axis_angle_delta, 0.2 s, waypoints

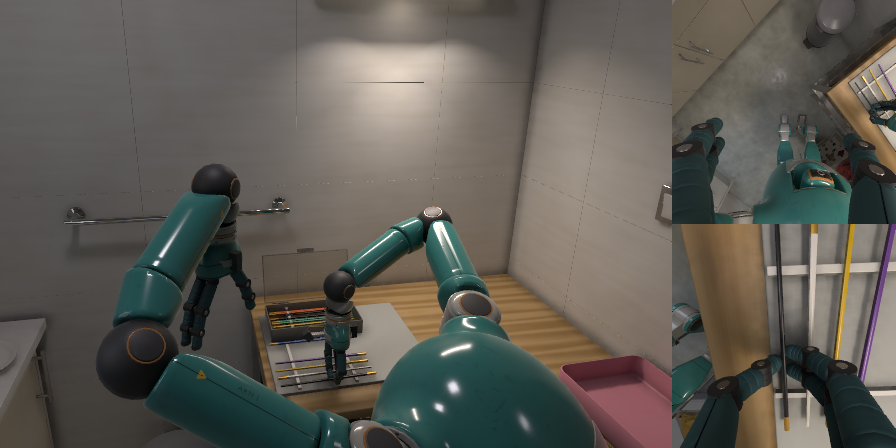R 392 -226 29, 0 1 -100, 71 -71 0, 3, tips 0 -11 146, 12 9 147, -12 9 148. L 422 123 339, 0 0 -100, 0 -100 0, 126, tips 0 75 145, 12 -74 147, -12 -74 147. Base. Camera -146 742 806, 46 -82 -33, -87 -50 2

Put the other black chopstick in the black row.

right position: 0.0 0.0 0.0; rotation: 0.16 -0.30 -0.94 0.8; gripper: 0.0; thumb: 0.0 0.6 -0.3; index: 0.0 -0.4 -0.2; middle: 0.0 -0.5 -0.3
left position: -0.1 0.0 0.1; rotation: -0.43 0.89 0.13 0.3
base: 0.0 0.0 0.0
